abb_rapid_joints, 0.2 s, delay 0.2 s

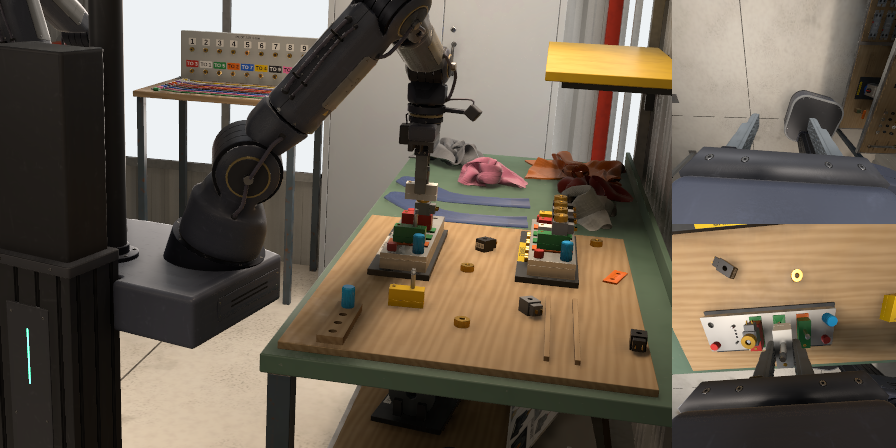R joints 55 22 49 101 -40 67 84, 418 -363 157, 0 0 -100, -97 -25 0, 23. L joints 26 2 7 115 -23 58 3, 336 359 168, 0 1 -100, 18 -98 -1, 70. Torso joints 540. Base. Camera -1213 -973 562, 87 42 -27, 44 -90 4
T_ROB_R: MoveAbsJ [55.1,21.7,49.4,100.7,-39.8,67.1,83.8], vmax, fine, tool0;
T_ROB_R: g_MoveTo 23.0;
T_ROB_L: MoveAbsJ [26.2,2.4,7.4,114.9,-23.5,58.1,3.3], vmax, fine, tool0;
T_ROB_L: g_MoveTo 69.8;
Set_torso [540.2];
Set_base [0.0,0.0,0.0];

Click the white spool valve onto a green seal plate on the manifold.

T_ROB_R: MoveAbsJ [52.3,28.3,46.6,103.9,-46.8,61.3,91.6], vmax, fine, tool0;
T_ROB_R: g_MoveTo 0.0;
T_ROB_L: MoveAbsJ [26.2,2.3,7.3,115.1,-23.4,57.9,3.2], vmax, fine, tool0;
